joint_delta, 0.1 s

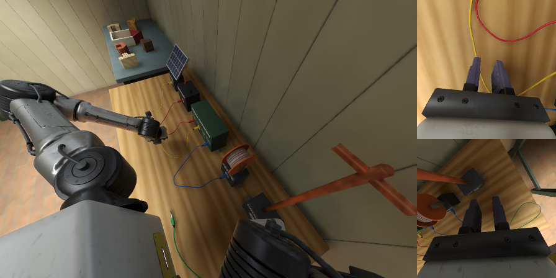R joints 121 10 -94 138 98 -94 150, 295 -29 337, 43 -21 -88, -44 -90 0, 23. L joints 85 120 -128 138 33 -67 111, 148 540 67, 10 38 -92, 97 -26 0, 23. Torso joints 503. Base. Head 63 57. Camera 191 63 679, 24 48 -84, 89 -45 0

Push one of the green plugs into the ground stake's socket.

R500502500502500500500500 L501499497501497499503500 B500464507
